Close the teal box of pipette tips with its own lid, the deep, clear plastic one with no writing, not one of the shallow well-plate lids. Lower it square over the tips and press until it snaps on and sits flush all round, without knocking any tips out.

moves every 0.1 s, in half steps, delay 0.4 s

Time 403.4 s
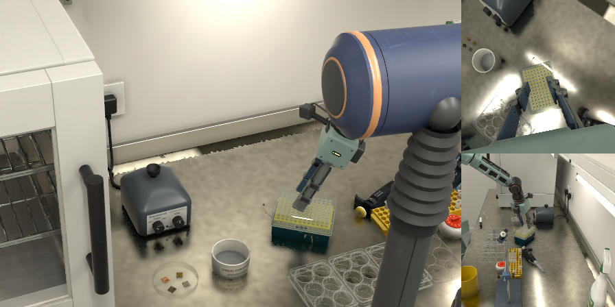C536 R549742549467594507522500598058e613632480

hold
R500502500
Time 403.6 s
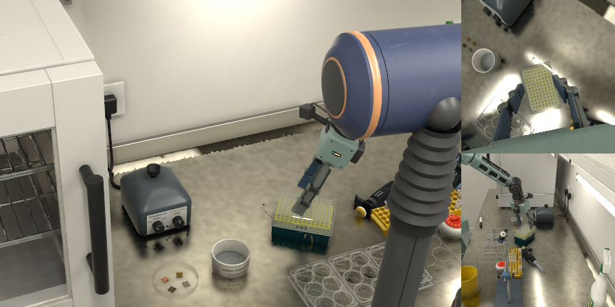C536 R549742549467594507522500598086e613632480

R502514499
R506526498
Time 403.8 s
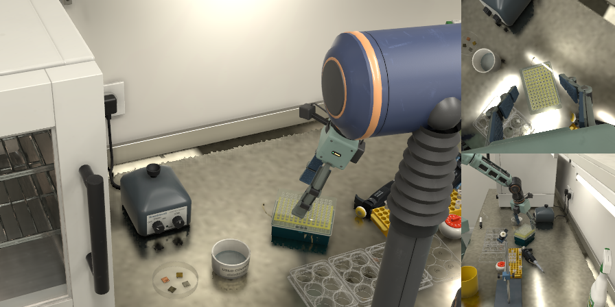C536 R549742549467594507522500598103e613632480

R506532498
R506532500
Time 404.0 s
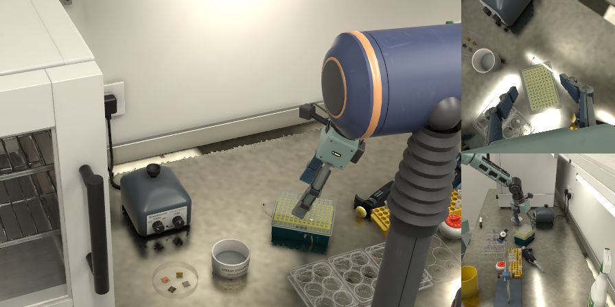C536 R549742549467594507522500598103e613632480

R504528499
R504522499
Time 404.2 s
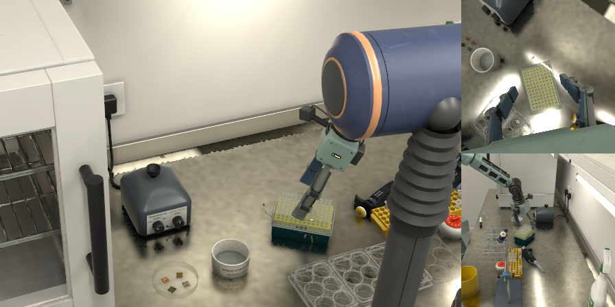C536 R549745549467594507522500598103e614633481

hold
R502504499
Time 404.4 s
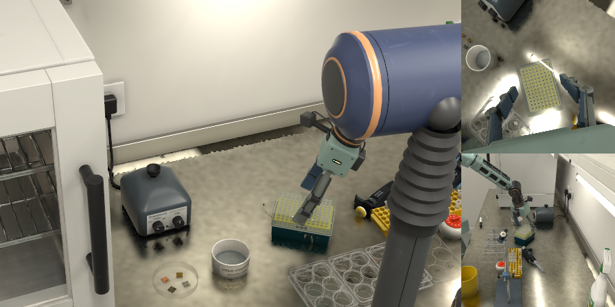C536 R550748549467594507521500598103e614634483

hold
hold
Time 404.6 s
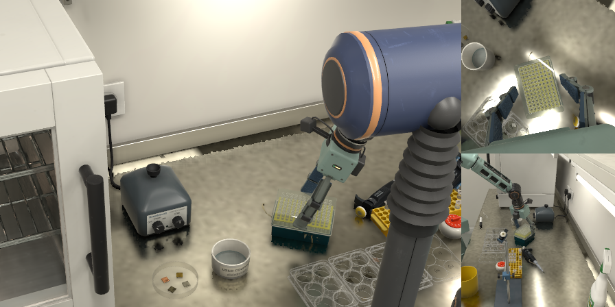C536 R550750549467594507521500598103e614635484

R500500500500500500480
hold
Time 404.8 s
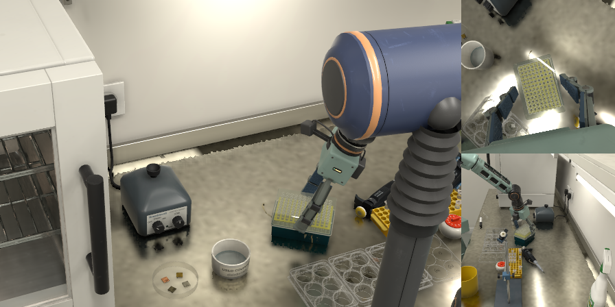C536 R550751549467594507521500598103e614635484

hold
hold
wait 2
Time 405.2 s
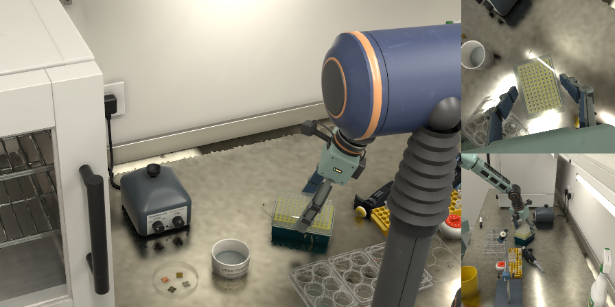C536 R550751549467594507521500598101e614635484

hold
R500498500
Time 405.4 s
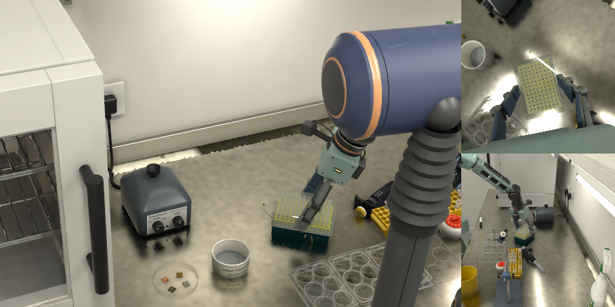C536 R550751549467594507521500598086e614635484

R500496500
R501494502
hold
R500496500
hold
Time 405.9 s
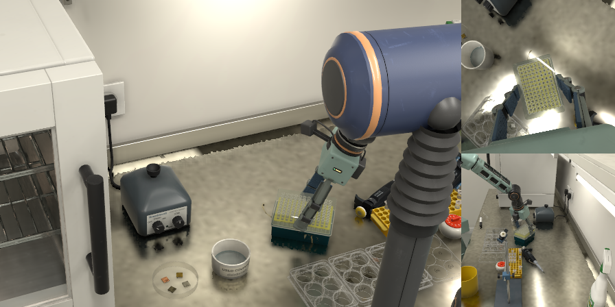C536 R550751549467594507521500598086e614635484

hold
R500500500
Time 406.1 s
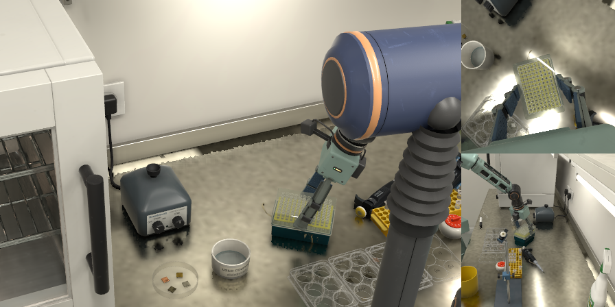C536 R550750549467594507521500598086e614635484

hold
R500504500
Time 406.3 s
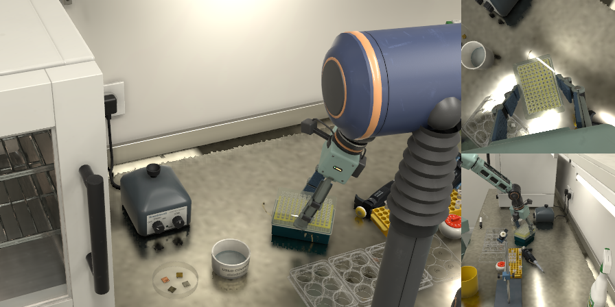C536 R550750549467594507521500598086e614634484

R500508500
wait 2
R500502500500500500529
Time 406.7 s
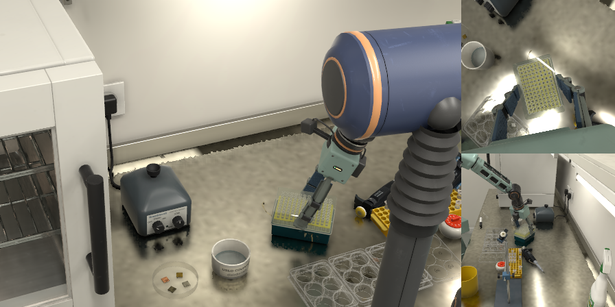C536 R550750549467594507521500598086e614635484

hold
hold
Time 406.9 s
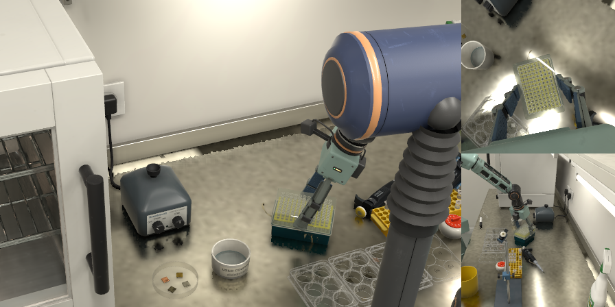C536 R550751549467594507521500598086e614635484

hold
hold
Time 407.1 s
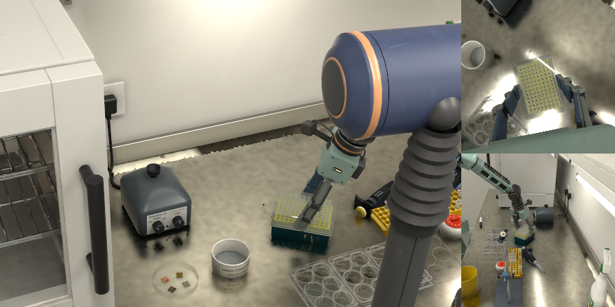C536 R550751549467594507521500598086e614635484

hold
R500496500
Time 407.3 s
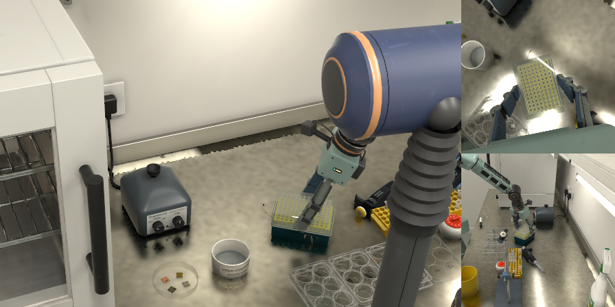C536 R550751549467594507521500598102e614635484

R500478500
R500456500
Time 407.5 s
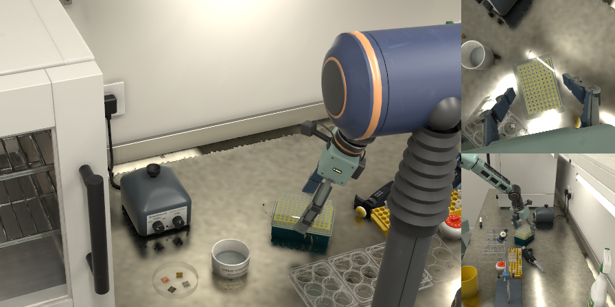C536 R550751549467594507521500598115e614635484

R503436497
R507422494
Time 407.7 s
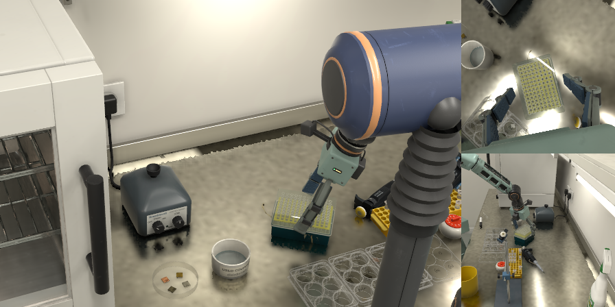C536 R550751549467594507521500598115e614635484

R518420484
R526428476
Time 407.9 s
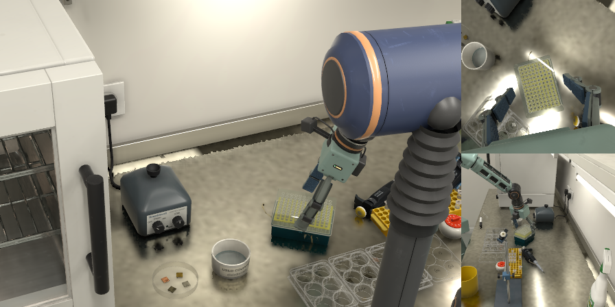C536 R550747549467594507522500598115e614633482

R528444475
R522462481
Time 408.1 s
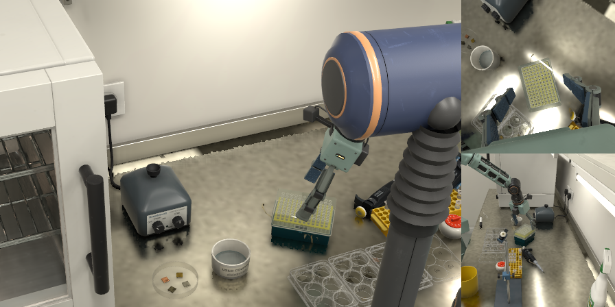C536 R551738549467594508522500598115e614630477

R511482488
hold
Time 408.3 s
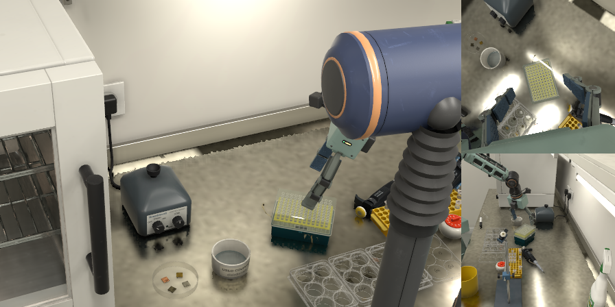C536 R554730546467594508522500598115e615626470

hold
hold
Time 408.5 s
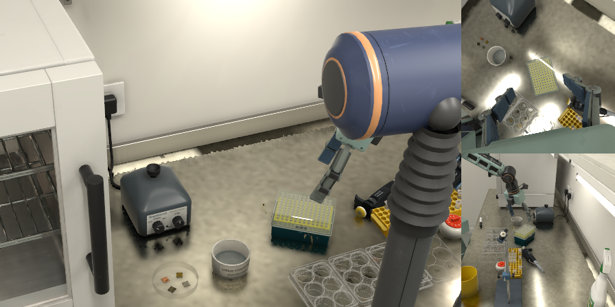C536 R557725544467594508522500598115e614624466

hold
hold
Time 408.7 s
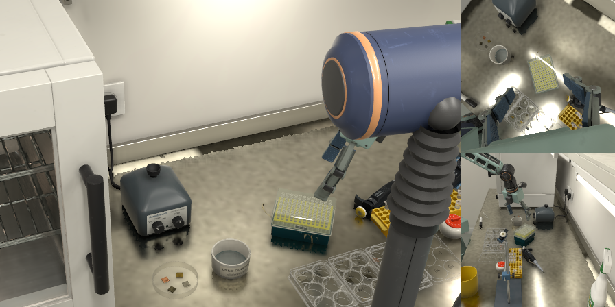C536 R557725543466594508522500598115e614624465

hold
hold
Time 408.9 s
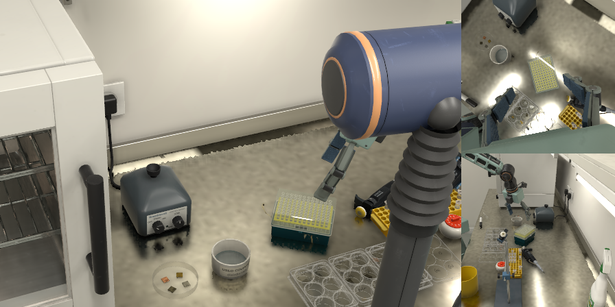C536 R557725543467594507521500598115e614624465

hold
hold
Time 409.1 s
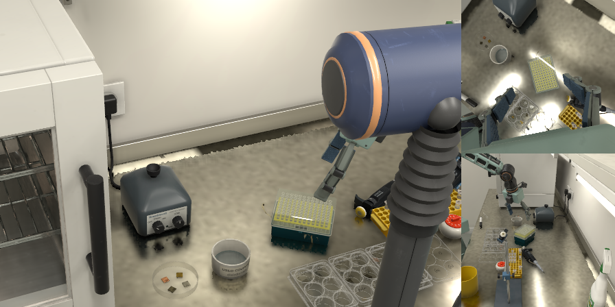C536 R557725543467594507521500598115e614624465

hold
hold
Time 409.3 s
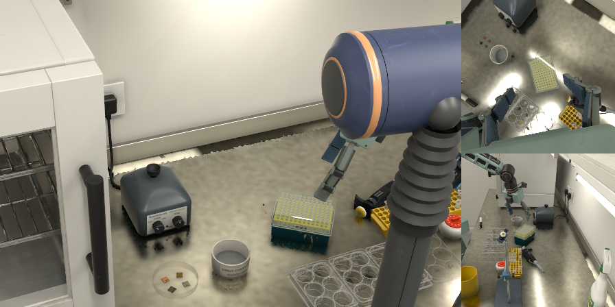C536 R557725543467594507521500598115e614624465

hold
hold
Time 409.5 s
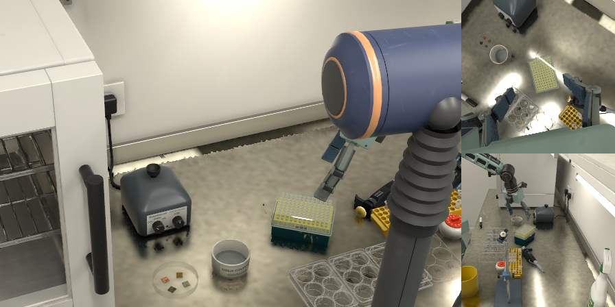C536 R557725543467594507521500598115e614624465

done
